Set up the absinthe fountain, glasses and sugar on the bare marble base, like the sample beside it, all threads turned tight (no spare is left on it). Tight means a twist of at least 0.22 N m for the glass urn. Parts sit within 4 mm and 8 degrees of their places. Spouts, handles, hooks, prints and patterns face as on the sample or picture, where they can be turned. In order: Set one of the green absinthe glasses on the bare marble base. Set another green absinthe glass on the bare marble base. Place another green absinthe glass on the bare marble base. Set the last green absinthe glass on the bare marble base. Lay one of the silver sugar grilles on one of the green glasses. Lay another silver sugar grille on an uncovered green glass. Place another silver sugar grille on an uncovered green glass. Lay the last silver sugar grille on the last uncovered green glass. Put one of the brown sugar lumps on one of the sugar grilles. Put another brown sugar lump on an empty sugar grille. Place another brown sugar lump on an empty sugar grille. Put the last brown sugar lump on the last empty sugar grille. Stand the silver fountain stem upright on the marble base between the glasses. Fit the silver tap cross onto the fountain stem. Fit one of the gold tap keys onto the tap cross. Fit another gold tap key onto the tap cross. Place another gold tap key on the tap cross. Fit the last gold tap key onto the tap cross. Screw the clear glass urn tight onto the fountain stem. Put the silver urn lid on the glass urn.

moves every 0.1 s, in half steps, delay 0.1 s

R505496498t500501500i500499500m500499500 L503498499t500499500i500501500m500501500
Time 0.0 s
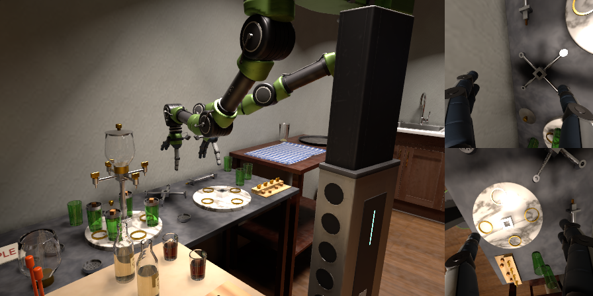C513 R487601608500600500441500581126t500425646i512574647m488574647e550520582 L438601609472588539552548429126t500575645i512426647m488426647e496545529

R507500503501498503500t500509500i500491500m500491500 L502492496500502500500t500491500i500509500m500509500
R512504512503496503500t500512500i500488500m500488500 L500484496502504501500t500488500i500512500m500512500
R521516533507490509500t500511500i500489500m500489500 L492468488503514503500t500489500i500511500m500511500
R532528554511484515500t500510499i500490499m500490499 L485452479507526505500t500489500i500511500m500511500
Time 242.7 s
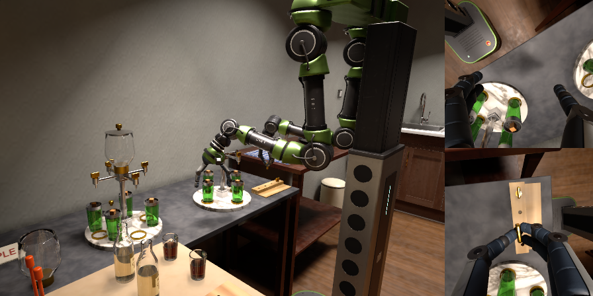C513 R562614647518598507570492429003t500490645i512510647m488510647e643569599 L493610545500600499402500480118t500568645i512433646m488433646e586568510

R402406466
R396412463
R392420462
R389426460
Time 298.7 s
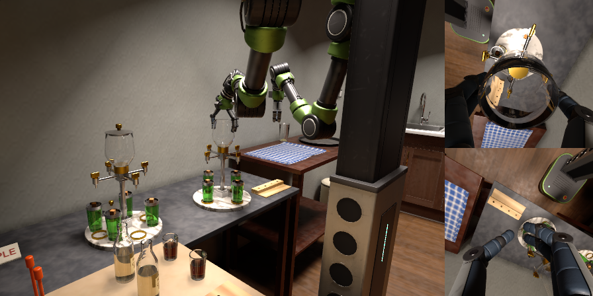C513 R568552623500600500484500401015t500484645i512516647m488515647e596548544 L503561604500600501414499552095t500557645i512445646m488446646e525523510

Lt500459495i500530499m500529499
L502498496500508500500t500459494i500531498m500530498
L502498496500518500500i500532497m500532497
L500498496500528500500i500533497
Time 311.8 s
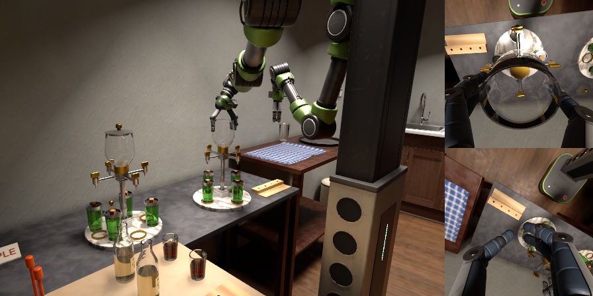C513 R568552623500600500484500401015t500484645i512516647m488515647e596548544 L503562605500600500419500441100t500559645i512442647m488442647e524498528

hold
L502498496501542498500t500493501i500505500m500505500
L502498496501584498500
L502500494500618500500t500498501i500505500m500505500
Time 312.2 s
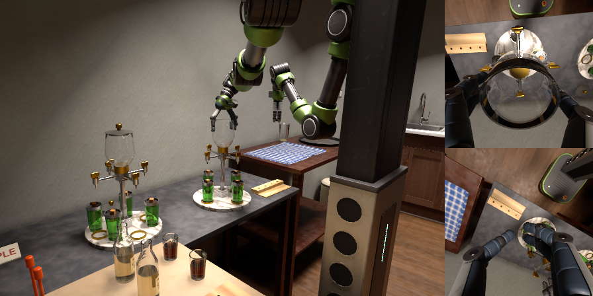C513 R568552623500600500484500401015t500484645i512516647m488515647e596548544 L503561605500600500418500443098t500558645i512443647m488443647e524498528

L499498493499632502500t500493501i500505501m500505501
L499498493501636503500t500477500i500515501m500515501
L499498493501638503500t500462496i500525499m500525499
L500498496501638503500t500460494i500530498m500529498
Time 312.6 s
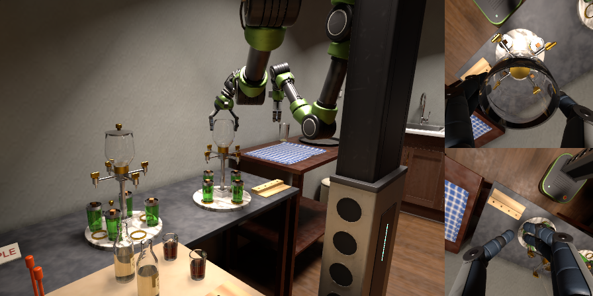C513 R568552623500600500484500401015t500484645i512516647m488515647e596548544 L503562605501600500400501507092t500556645i512446647m488446647e525515517

L500498496501638503500t500461494i500531498m500530498
L497498497502636501500t500464495i500529498m500529498
L497498497502630501500t500468497i500527499m500526499
L497498497504594502500t500470497i500525499m500524499
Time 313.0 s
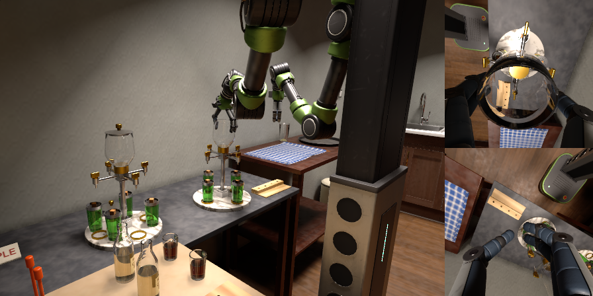C513 R568552623500600500484500401015t500484645i512516647m488515647e596548544 L503562604501600499432501574090t500553645i512446647m488446647e523526508

L499498497504554502500t500472498i500524499m500523499
Lt500473498i500523499m500522499
Lt500474499i500523500m500522500
Lt500475499i500522500m500521500
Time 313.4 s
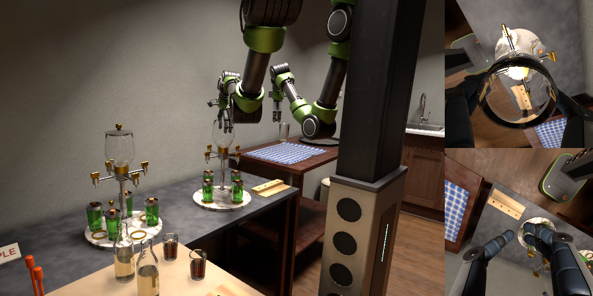C513 R568552623500600500484500401015t500484645i512516647m488515647e596548544 L503562604500600499467501595091t500553645i512445646m488446646e521528505

Li500521500
L499498497502498501500t500488501i500511501m500510501
L499498497502494501500t500499500i500500501m500500501
L499498497502490501500t500501500i500498500m500498500
L500498496504488502500t500502500i500497500m500498500
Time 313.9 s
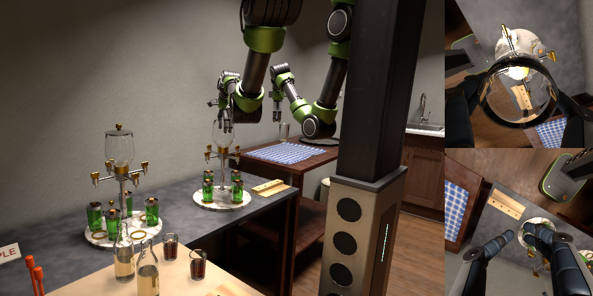C513 R568552623500600500484500401015t500484645i512516647m488515647e596548544 L503562604500600499468501595092t500554645i512445647m488445647e521528505

L500498496504470502500t500503500i500497500m500497500
L500498496502442501500
L500498496500414500500t500502500i500500499m500499500
L499498497500396500500i500501500
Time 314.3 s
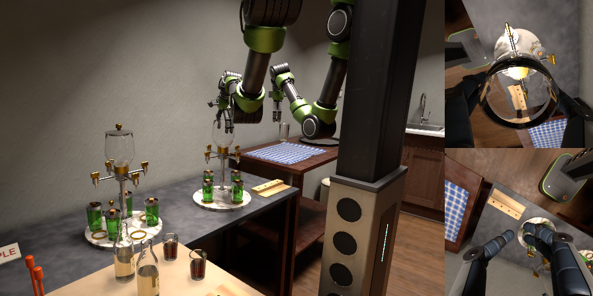C513 R568552623500600500484500401015t500484645i512516647m488515647e596548544 L503562604500600500454500589099t500558645i512441647m488442647e522528505

L501498498502408501500t500502500
L500496500501438503500t500501500
hold
hold
